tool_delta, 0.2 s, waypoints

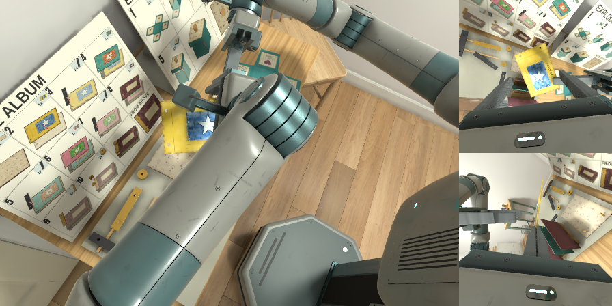R 52 509 359, -19 47 -86, -7 87 49, 1. L 21 477 274, -23 87 43, 9 -42 90, 128. Base. Camera 732, 12 90 42, 99 -13 0

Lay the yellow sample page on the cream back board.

R500500500500500500499 L495506519496501481500 B500500500
